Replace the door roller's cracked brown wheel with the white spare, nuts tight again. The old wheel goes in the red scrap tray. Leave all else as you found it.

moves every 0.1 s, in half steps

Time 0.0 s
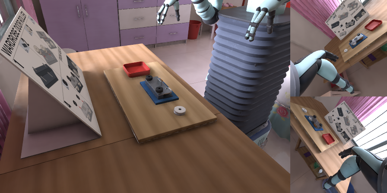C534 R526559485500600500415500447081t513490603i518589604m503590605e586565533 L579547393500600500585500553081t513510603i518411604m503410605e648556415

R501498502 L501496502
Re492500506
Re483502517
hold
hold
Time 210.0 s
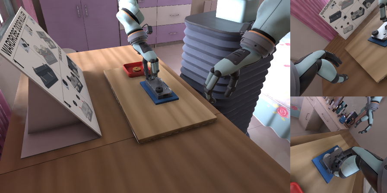C534 R502586405500600500555500416016t513523604i521551605m506553605e484519492 L541569347500600500593500537033t513484605i520438605m505438605e631495351

R501500504500522500500
R500500503500542500500t502511497m499493497
R500500503500560500500t503513496i499495498
R501500504500574500500t503514496i498494498m499492497e495500509
R501500504500584500500t502514496i498493498
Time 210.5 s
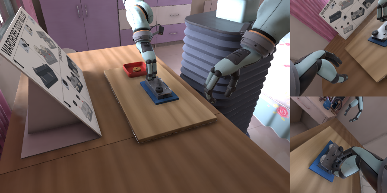C534 R502586405500600501514501401016t513524604i520551605m505553605e482516494 L541569347500600500593500537033t513484605i520438605m505438605e631496351

R500500503500600500500
R500498503500612503500
R500498503498616504500
R498498501498618504500
R498498504500618503500e577550440
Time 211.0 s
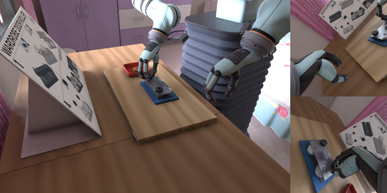C534 R501586405501600501422501437016t514524604i520551605m505552605e494532489 L541569347500600500593500537033t513484605i520438605m505438605e631496351

R498498504500616503500
R500498503501616502500e594526426
R502500506501602502500e573494428
R502498506501558504500t500515496
hold
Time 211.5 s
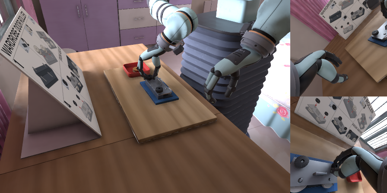C534 R501586405501600500403500523016t514523604i520551605m505552605e512536474 L541569347500600500593500537033t513484605i520438605m505438605e631496351

hold
R504498505t500513496i499494498m500494497e496492495
R505498506500494500500t500506498i500497499m500497499e489490499
R504496505499474498500t500499500i500499500m500499500e474494516
R503494503499450498500i499500500m500501500
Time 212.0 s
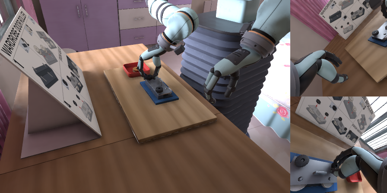C534 R501586405500600500401500515017t515523604i520552606m505553605e509535475 L541569347500600500593500537033t513484605i520438605m505438605e631496351

R503496503500420500500t499498500i499501500m500501500
R503496503500396500500t499498500i500502500m500502500e417466557
R501496504499384498500t499496500i500503499m500504500
R501496504500382497500t499496500i500506499m500506500
R501496502502384499500t499498500i500506499m500506500e438444548
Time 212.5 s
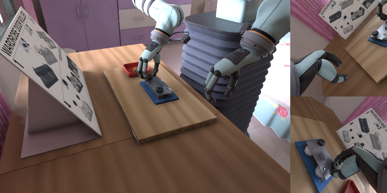C534 R502586405500600501430500428026t514519604i520558605m505557605e490527490 L541569347500600500593500537033t513484605i520438605m505438605e631496351

R500496503500386497500i500504500
R500494503499396496500t499500500i500501500
R498494501497410497500m501500500
R498494501499418498500i500499500
R496494501499426498500
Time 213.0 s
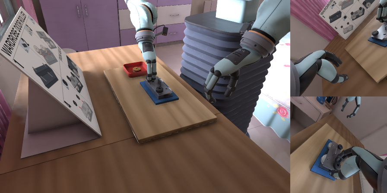C534 R502587406499600501517501402031t513518604i520561605m506561605e481511492 L541569347500600500593500537033t513484605i520438605m505438605e631496351

R496494498499432498500
R500494500497448497500
R503496503497466497500
R501498502499482498500
hold
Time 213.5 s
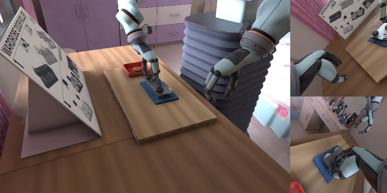C534 R502587405500600500556500417030t513518604i520561605m506561605e483516491 L541569347501600500593500537033t513484605i520438605m505438605e631496351

R501496502
hold
Rt500503500i500498500m500497500
R500496503501500502500t500505500i500496500m500495500
R498496501i500496500m500495500
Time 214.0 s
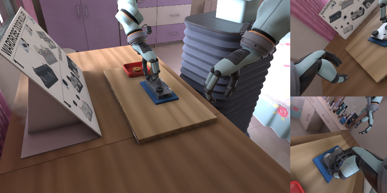C534 R501586405500600500556500417026t513520604i520559605m506558605e483515491 L541569347501600500593500537033t513484605i520438605m505438605e631496351

Rt500504500i500496500m500495500
R501496502500502500500t500504500i500496500m500495500
Rt500504500i500496500m499500500
R501496504500502500500t500499500i500495500
R501496504500502500500t500503499i500499500m500496499
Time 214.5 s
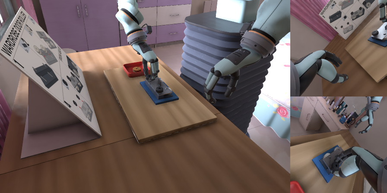C534 R501586405500600501555501416019t513523605i520554606m505556606e483515491 L541569347500600500593500537033t513484605i520438605m505438605e631496351

R501498502500506500500t501509498i499497499m500492498
R501498502500524500500t501510497m500494498
R500496503500542503500t501512497i499497499m500495498
R500498503501556502500t501513496i499496498m500494497
R504498505502564499500t501514496i499495498m499493497e497488503
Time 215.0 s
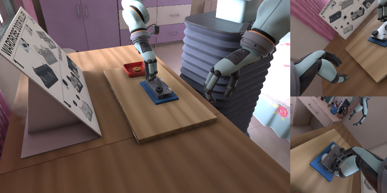C534 R501586405499600501529502404017t513525604i520554605m506554605e481508489 L541569347500600500593500537033t513484605i520438605m505438605e631496351

R504498505499568498500t501516495i499494498m499492497e503546526
R500498503498584501500t502515495
R500498503498604501500
R500498503498614501500m500491496
R498496501498618501500
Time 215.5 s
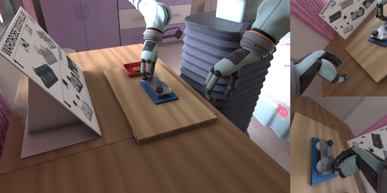C534 R502586405501600501447502415016t513526604i520554605m505554605e486523492 L541569347501600500593500537033t513484605i520438605m505438605e631495351

R500498500500618503500e565552444
R500498503501616502500
R501496504501616502500
R501498504503614503500e589518425
R504498505504580502500
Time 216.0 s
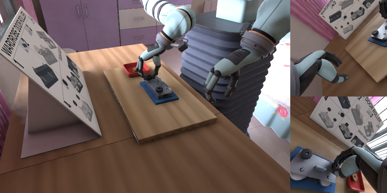C534 R501587405501600499400501509016t513525604i519553605m505554605e506533475 L541569347501600500593500537033t513484605i520438605m505438605e631496351

R504496505503534500500
hold
hold
hold
hold
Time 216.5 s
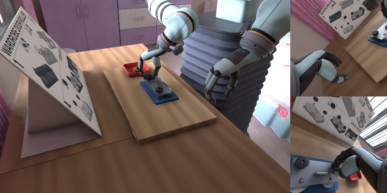C534 R501586405501600500403501524016t513525604i520553605m505554605e510533472 L541569347501600500593500537033t513484605i520438605m505438605e631496351

R501496504500498503500t500510497i500496499m500494498
R501496504500494503500t500502500i500499500m500499500
R501494504498474501500t500499500i500501500m500501500
R501494504500450500500t500499500i500501500m500501500e456490528
R500494503500420500500t499498500i500502500m500502500
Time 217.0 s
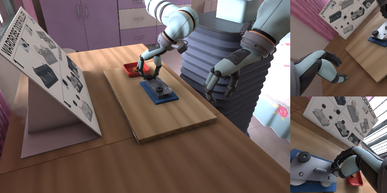C534 R502586405499600500400499504020t514523604i520555605m505555605e505533476 L541569347500600500593500537033t513484605i520438605m505438605e631496351

R500496503500396500500t499498500i500502500m500503500
R500496503500386500500t499496500i500504500m500504500e421456562
R501496504500382497500i500503500
R501496504500382497500m500502500
R500496503500386497500i500502500e453440534
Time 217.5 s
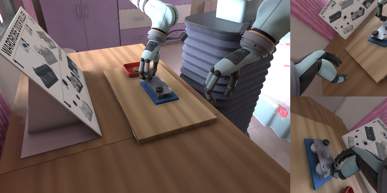C534 R502586405499600501447500415028t513519604i520559605m505560605e486522492 L541569347500600500593500537033t513484605i520438605m505438605e631496351

R498496501500400497500m500501500
R498494501497418497500e481430490
R501494502499426496500
R496494501499432498500e501454473
R493494498497438500500e506524501
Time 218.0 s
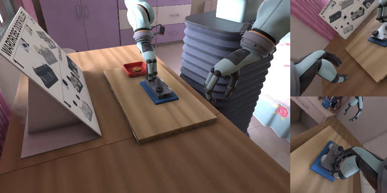C534 R502587405499600501525501403029t513519604i520560605m505560605e481505489 L541569347500600500593500537033t513484605i520438605m505438605e631495351

R500494500499444498500
R503496503499456498500
R503498503499470498500
hold
hold
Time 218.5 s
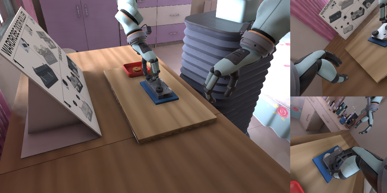C534 R502586405500600500556500417029t513519604i520560605m505560605e484515490 L541569347500600500593500537033t513484605i520438605m505438605e631495351

hold
hold
R500496503t500505500i500496500m500495500
hold
Rt500505500i500496500m500495500
Rt500504500i500496500m500495500
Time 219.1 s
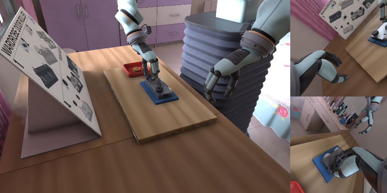C534 R501586405500600500556500417021t513522605i520557605m505556605e484515490 L541569347500600500593500537033t513484605i520438605m505438605e631495351

R500496503500502500500t500499500i500496500m500495500
Ri500496500m500499500
R501498502500502500500
R500498503500508503500t500508498m500496498
R500496503500524503500t501514496i499496498m499493497
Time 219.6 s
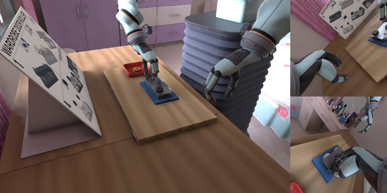C534 R501586405500600500553500415019t513522604i520553605m506554606e483514490 L541569347500600500593500537033t513484605i520438605m505438605e631495351

R500496503500540500500t501513497
R501498504500554500500t501512497i499495498m500492497
R504498505500560500500t501513497m500492497e494486502
R504498505499564498500t501514496i499493498m500491497e500550528
R501498504500578500500t502515495m499490496
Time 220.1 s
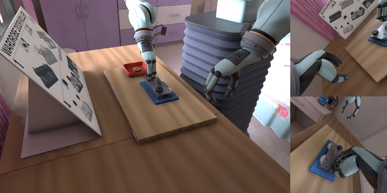C534 R502587405500600501506501400016t512525604i520552605m505554605e481511492 L541569347500600500593500537033t513484605i520438605m505438605e631496351

R500498503500598500500
R500498503498614501500
R500498503498618501500
R500496503500616503500
R500498503501616502500e576548435
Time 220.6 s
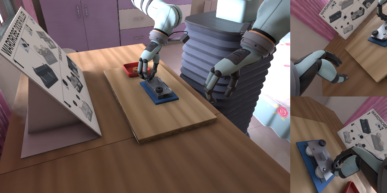C534 R501586405501600500418500443016t513525604i520553605m505553605e492529487 L541569347500600500593500537033t513484605i520438605m505438605e631496351

R500498503501618502500
R503498503501616502500e591522425
R504498505504588502500e566496436
R504496505504542502500
R502498506
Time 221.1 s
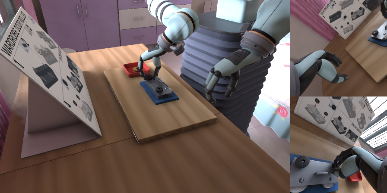C534 R501587404500600500403500523016t513525604i520552605m505553605e509533472 L541569347500600500593500537033t513484605i520438605m505438605e631496351

hold
Rt500510497i499497499m500493497
hold
Rt500508498m500495498
Rt500503500i500499500m500498500
R504496505499496498500t500499500i501500500m499500500
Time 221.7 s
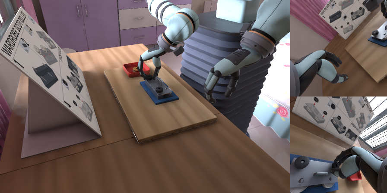C534 R501587405500600501403500523017t513524604i520553605m505554606e510533472 L541569347500600500593500537033t513484605i520438605m505438605e631496351

R504494505499474498500t500499500i500501500m500501500
R501494504500448500500t500498500i500501500m500501500
R500494503500420500500t500498500i500502500m500502500e436480545
R500496503499398498500t500495500i500504500m500506500
R500496503499386498500i500505500m500505499e421458562
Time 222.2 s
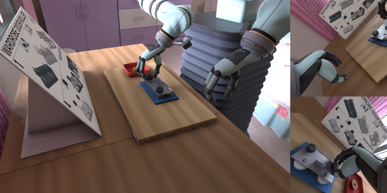C534 R502586405500600500406500466024t513521604i520557605m505557606e497530482 L541569347500600500593500537033t513484605i520438605m505438605e631496351

R500496503499384498500t500497500
R500496503500382497500m501501500
R500496503500386497500e454440535
R500494503499400498500
R500494503499414498500e481430490
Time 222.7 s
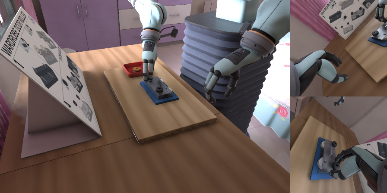C534 R502586405499600501484501401030t513518604i520560605m506561606e482515493 L541569347500600500593500537033t513484605i520438605m505438605e631496351

R500496503500422497500
R494494499499430498500
R495494497499436498500
R500494500497446497500
R503496503497460497500
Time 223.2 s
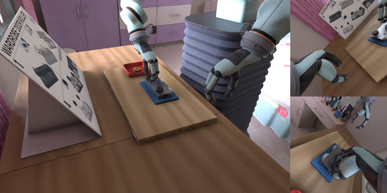C534 R502586405500600501546501411030t513518604i520560605m506561606e482510490 L541569347501600500593500537033t513484605i520438605m505438605e631496351

R501498504499476498500
R501498502500490500500
R501496502
hold
Rm500499500
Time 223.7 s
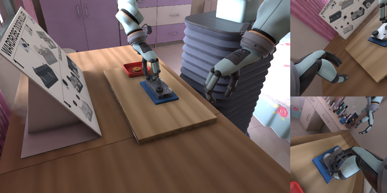C534 R502586405500600500556500417030t513518604i520560605m506561606e483514490 L541569347500600500593500537033t513484605i520438605m505438605e631495351

R500498503t499505500i500495500m500494500
hold
Ri500495500m500494499
R501498502500502500500t500504500i500495500m500494499
Rt500504500i500495500m500499500
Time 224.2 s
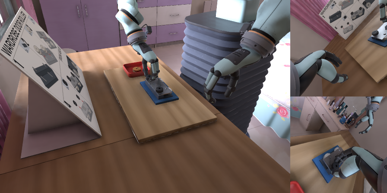C534 R502586405500600500555500417020t512522604i520555605m506554605e483514490 L541569347500600500593500537033t513484605i520438605m505438605e631495351

R500496503t500499500i500495500
R500496503500502500500t500501500i499499500m500499500
R500498503500504500500t501507498i499497499m499495498
R500498503498516501500t501514496i499495498m499492497
R500498503498534501500t501512497m499493498
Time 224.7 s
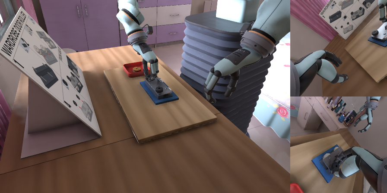C534 R501587405500600500550500414017t513523604i520552605m505553605e483512490 L541569347500600500593500537033t513484605i520438605m505438605e631495351

R500498503501548502500t501512497i499495498
R501498504502556499500t501512497i499494498m500493497e496456485
R504498505500558497500t501514496m500492497e496512511
R503498503500562500500t501516495i498492498m500491496e500558531
R500498503500580503500t502516495
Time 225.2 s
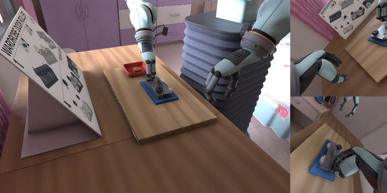C534 R502587405500600501501501400016t511524604i520551605m505553605e481510491 L541569347501600500593500537033t513484605i520438605m505438605e631496351

R500498503498602501500t503516495i499493498
R500498503498614501500
R500498503498618501500
R500498503500618503500e564550442
R500498503501616502500
